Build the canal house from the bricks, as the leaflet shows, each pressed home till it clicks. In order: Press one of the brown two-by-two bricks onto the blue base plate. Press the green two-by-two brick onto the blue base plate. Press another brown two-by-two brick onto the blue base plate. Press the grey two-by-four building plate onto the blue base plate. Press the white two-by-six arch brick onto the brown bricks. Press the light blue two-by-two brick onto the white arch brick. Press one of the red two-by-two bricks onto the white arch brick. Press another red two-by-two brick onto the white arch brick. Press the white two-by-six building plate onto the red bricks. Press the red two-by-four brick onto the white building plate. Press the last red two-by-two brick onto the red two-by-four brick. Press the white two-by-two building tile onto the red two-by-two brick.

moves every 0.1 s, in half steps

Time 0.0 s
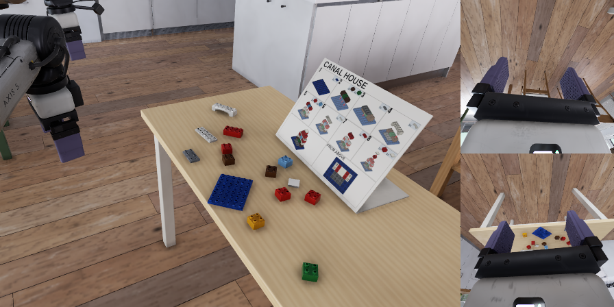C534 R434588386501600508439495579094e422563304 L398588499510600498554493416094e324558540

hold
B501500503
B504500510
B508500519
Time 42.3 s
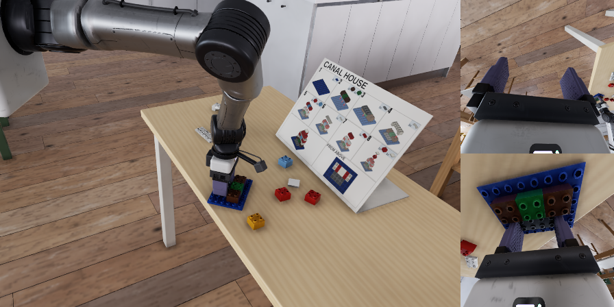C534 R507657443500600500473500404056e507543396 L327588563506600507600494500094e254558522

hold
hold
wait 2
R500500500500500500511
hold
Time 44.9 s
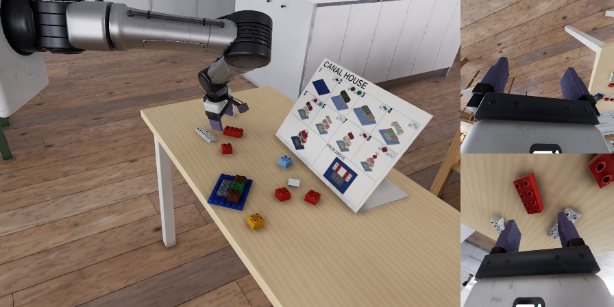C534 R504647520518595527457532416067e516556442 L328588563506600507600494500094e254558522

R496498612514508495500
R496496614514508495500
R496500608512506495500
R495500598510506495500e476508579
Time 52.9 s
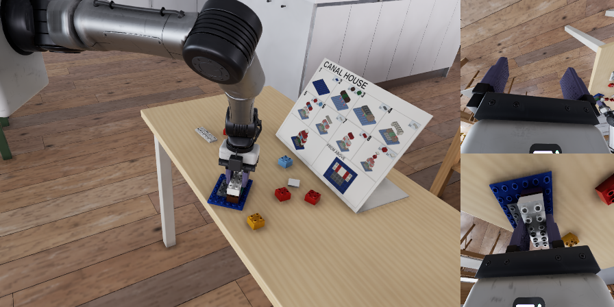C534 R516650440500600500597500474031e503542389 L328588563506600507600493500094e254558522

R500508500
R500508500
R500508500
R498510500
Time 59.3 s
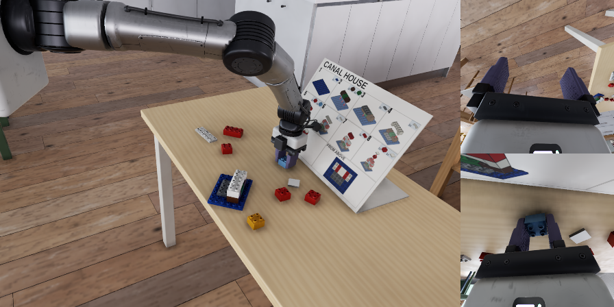C534 R554658476500600500565500424031e516555431 L328588563506600507600493500094e254558522

hold
hold
R494488494
R485466485500496500500
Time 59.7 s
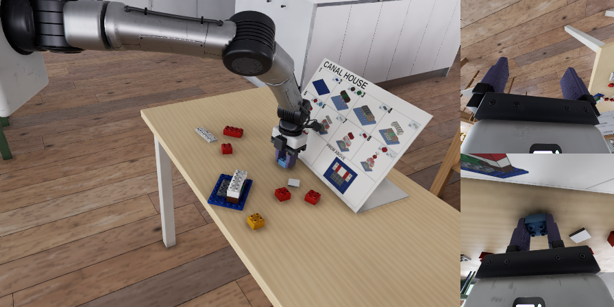C534 R553658476500600500565500424030e516555430 L328588563506600507600493500094e254558522

R466452466500488500500
R445454445500476500500
R430462432500468500500
R424468428500464502500
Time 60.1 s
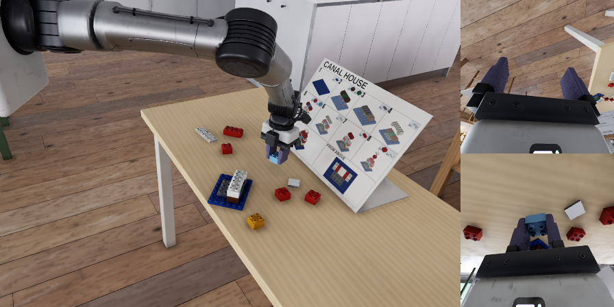C534 R545649467501600500573500432030e513549411 L328588563507600507600493500094e254558522

R424472428500462502500
R426474430500460500500
R428476432498462500500
R430478434498466502500
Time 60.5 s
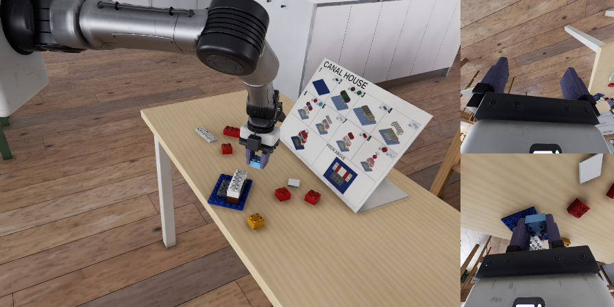C534 R527642451501600500591499458030e506540395 L328588563507600507600493500094e254558522

R437488443500472502500
R447500453500480502500
R464512466500486500500e487494481
R483520481e495506490
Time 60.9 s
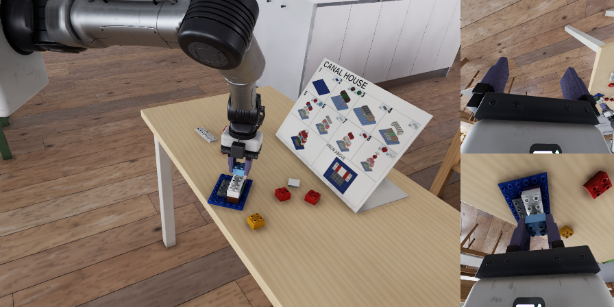C534 R516642441501600500596500473030e501535387 L328588563506600507600493500094e254558522

R494518494
hold
R500502500
hold
hold
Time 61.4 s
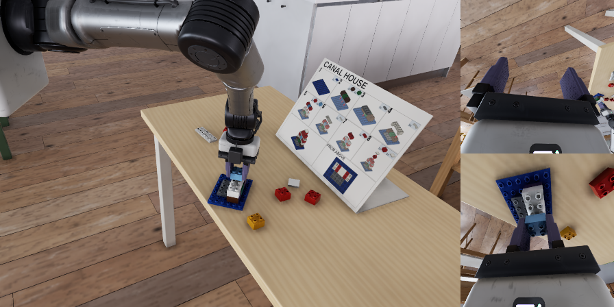C534 R515644440501600500597499474030e501537387 L328588563506600507600493500094e254558522

hold
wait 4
R502504498
R502506498
R500506498
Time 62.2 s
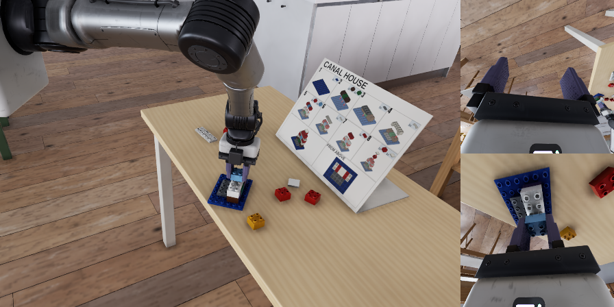C534 R516645440501600500597500474030e501537388 L328588563506600507600493500094e254558522

R500506500
R500506500
R500506500
R500506500
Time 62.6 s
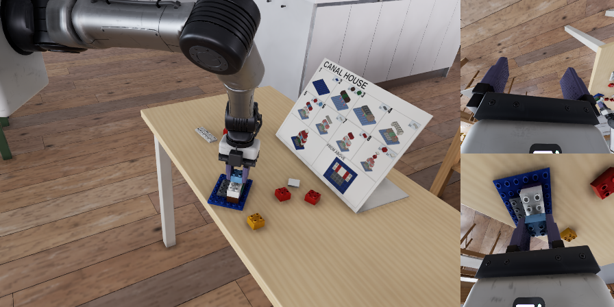C534 R516646439501600500597499474030e502537388 L328588563506600507600493500094e254558522

R500508500
R498510500
R498512500
R498516500
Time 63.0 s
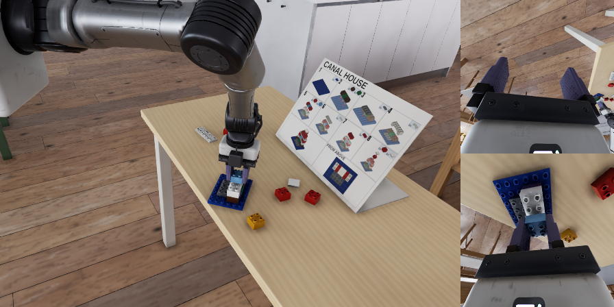C534 R516646439500600501597500474030e502537388 L328588563507600507600493500094e254558522

R498520500
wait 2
R498516500
R498510500
hold
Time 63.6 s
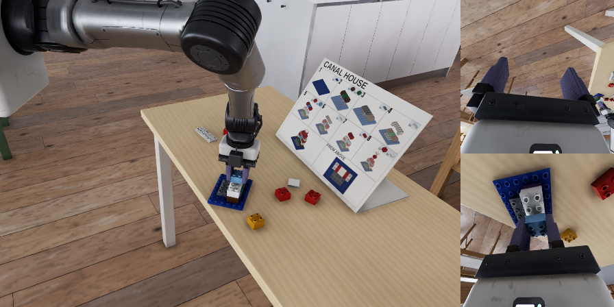C534 R516646439501600501597500474030e502537388 L328588563507600507600493500094e254559522

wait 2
R500500500
R500490498500500500500
R500488498
hold
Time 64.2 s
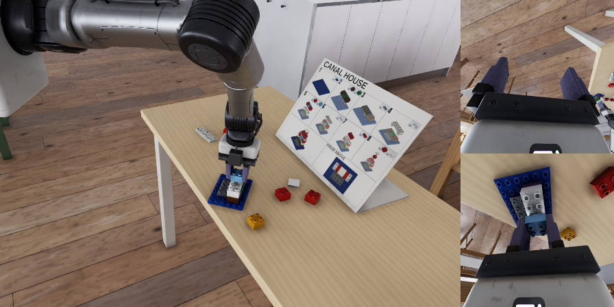C534 R515645439500600501597500474030e501536388 L327588563506600507600493500094e254558522

hold
hold
hold
R500500500
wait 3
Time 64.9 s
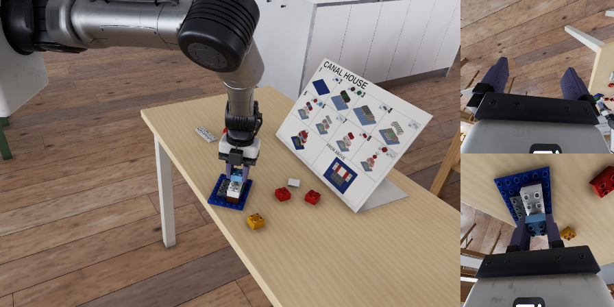C534 R516645439500600501597500474030e501536388 L328588563506600507600493500094e254558522

R500502502
R500504502
R500506502498500500500
R500506500
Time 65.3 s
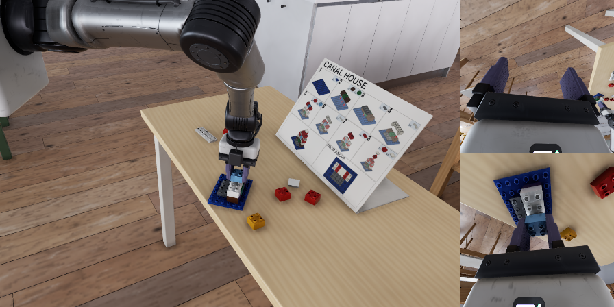C534 R516645440500600500597500474030e502537388 L328588563506600507600493500094e254558522

R500504500
R500504500
R500506500
R500508500
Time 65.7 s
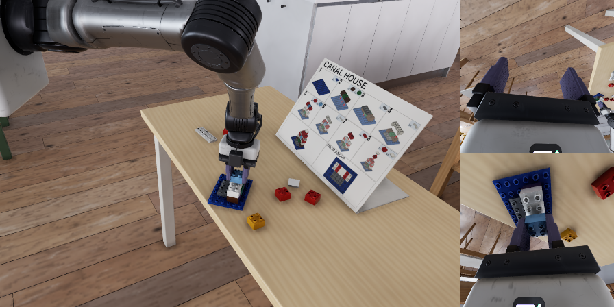C534 R516646440500600500597500474030e502537389 L328588563506600507600493500094e254558522

R500510500
R498514500e502512500
R498518500
R498520500
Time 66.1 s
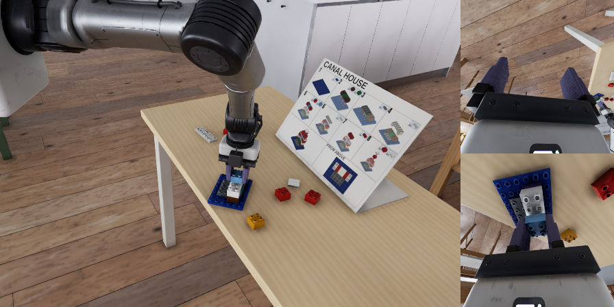C534 R516646439500600501597500474030e502538388 L328588563507600507600493500094e254558522

R498522500
R498520500
R498516500
R498510500
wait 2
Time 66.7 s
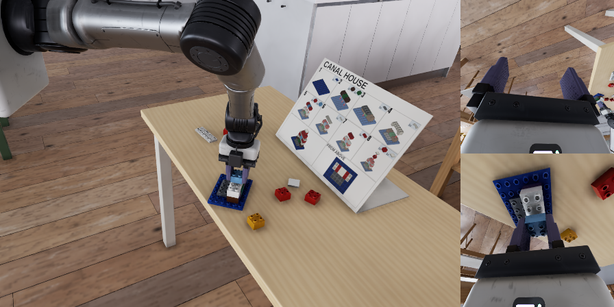C534 R516646440500600501597500474030e502538388 L328588563507600507600493500094e254558522

hold
R500500500
R500490500500500500500
R500488500
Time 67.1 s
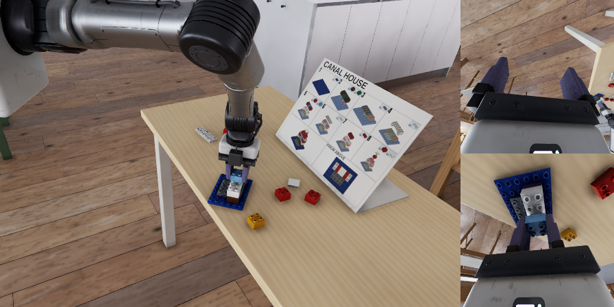C534 R515645440500600501597500474030e502537388 L327588563506600507600494500094e254558522

R500494498
hold
hold
hold
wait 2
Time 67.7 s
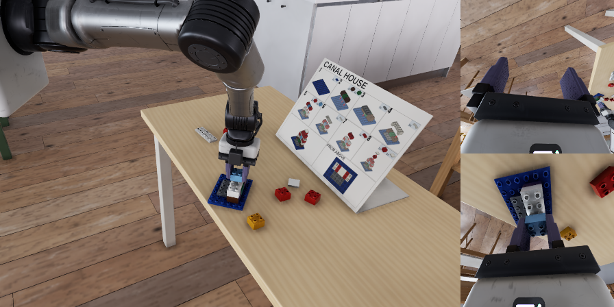C534 R515645439500600501597500474030e501537387 L328588563506600507600493500094e254558522

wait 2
R500502500
R502504502
R502506502
hold
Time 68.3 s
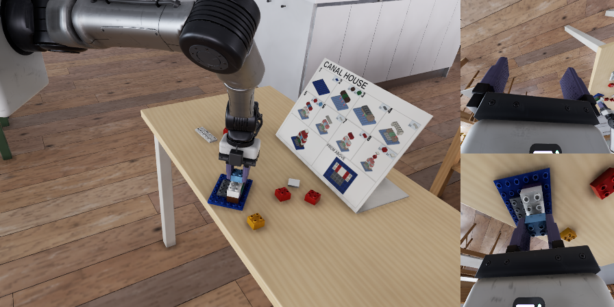C534 R516645440500600501597500474030e502537388 L328588563506600507600493500094e254558522

R500504500
R500506500
R500506500
R498506500
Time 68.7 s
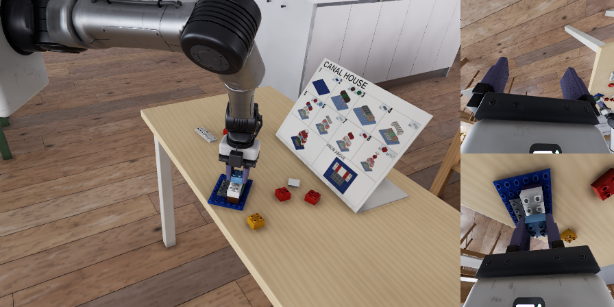C534 R516646440500600501597500474030e502537389 L328588563506600507600493500094e254558522

R498508500
R498512500
R498514500
R498516500
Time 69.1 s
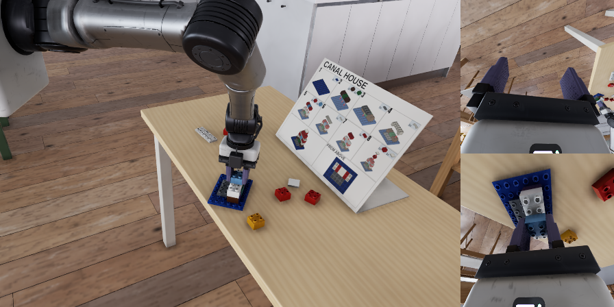C534 R516647440500600501597500474030e503538389 L328588563507600507600493500094e254558522

hold
hold
R498508498500500500500
R498502498
hold
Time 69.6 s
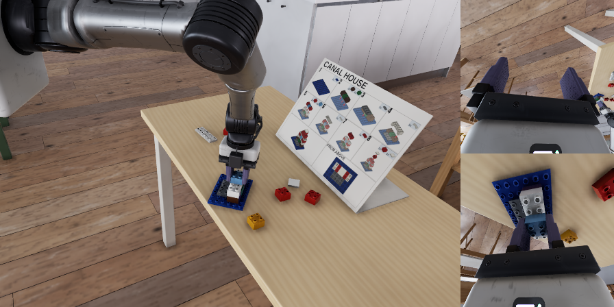C534 R516647440500600500597500474030e503538389 L328588563507600507600493500094e254559522

R500502500
hold
hold
R500502500500500500516
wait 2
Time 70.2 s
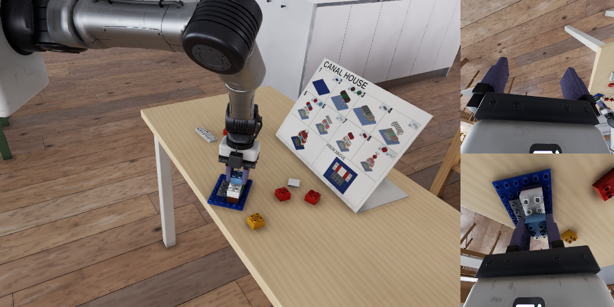C534 R516647440500600500597500474030e503538389 L328588563506600507600493500094e254558522

hold
hold
hold
R500486502
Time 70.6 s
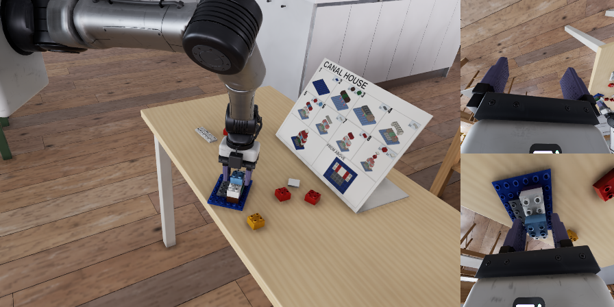C534 R516648440500600500597500474046e503538390 L328588563506600507600493500094e254558522

R498464506500498498500e487490483
R495456524502494496500
R489464557507486490500
R482482583509480485500
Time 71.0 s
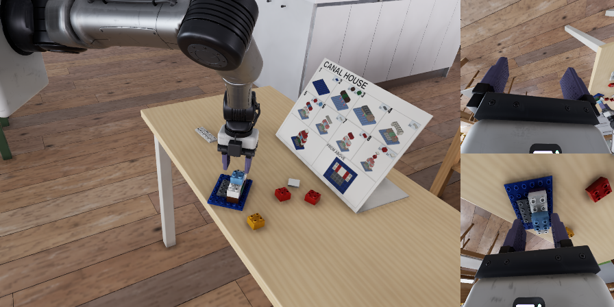C534 R515640445504600503598497479046e501536388 L328588563506600507600493500094e254558522

R479502595509478483500e528534543
R479516597509476481500e533544552
R481522593509474479500
R481522591509474479500
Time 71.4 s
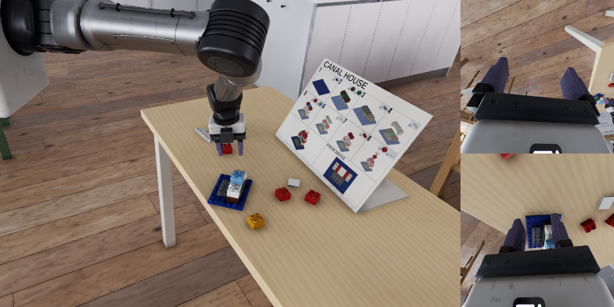C534 R511642465516598511599484496046e508543399 L328588563506600507600494500094e254559522

R481520593507476480500
R481520589505478480500
R482520579505482482500
R485518563503486488500
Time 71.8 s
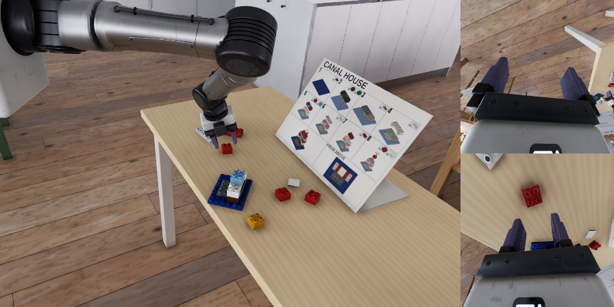C534 R507646484528594518595470511046e514550417 L328588563506600507600494500094e254559522

R490518547502490492500
R496514530502494494500
hold
R500502502500500500500
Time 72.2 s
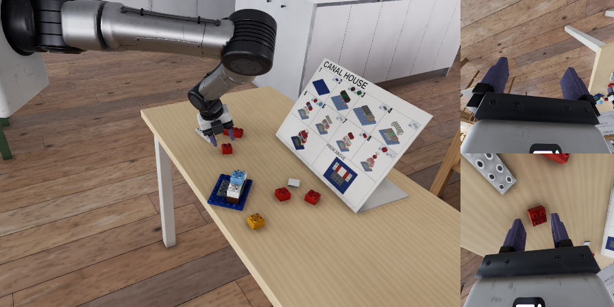C534 R505649491531593521593465515046e516553425 L328588563506600507600494500094e254559522

R500500498
hold
hold
hold
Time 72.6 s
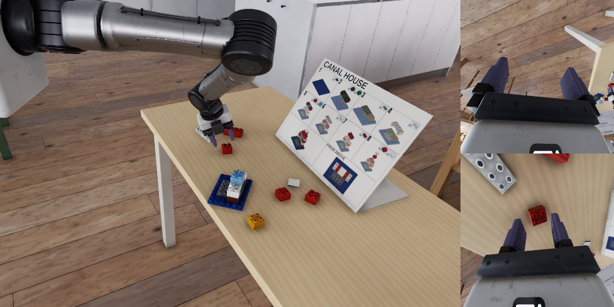C534 R505649491531593520593466515046e516553425 L328588563506600507600493500094e254559522

R504506502494500508500
R506512504489500517500
R508514508483500523500
R506514506481500525500
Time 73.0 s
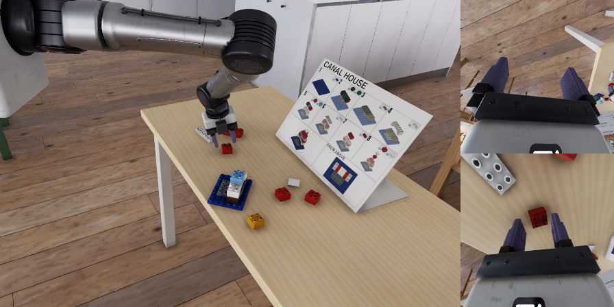C534 R507652492519598512596479517046e516553427 L328588563506600507600493500094e254559522

R506514506483500527500
R504516504485500525500
R504516504487502521500
R504518504491502515500
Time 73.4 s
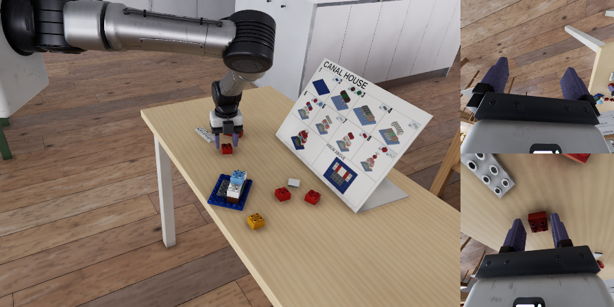C534 R508655493502600502598498518046e516554431 L328588563506600507600494500094e254559522

R502520502494500508500
R502522500
R500514500
hold
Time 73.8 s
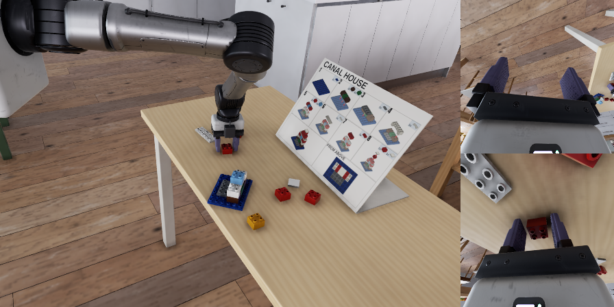C534 R508658493500600500598500518046e516555435 L328588563506600507600494500094e254559522

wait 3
R500500500500500500460
R500500500500500500460
R500500500500500500460
R500500500500500500460
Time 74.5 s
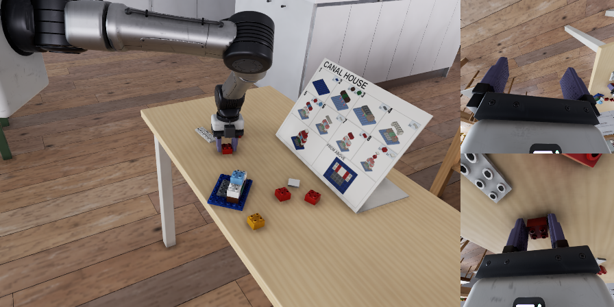C534 R508658493500600500598500518034e516555435 L328588563506600507600493500094e254559522

R500500500500500500466
hold
R500498498
R503480490500502500500
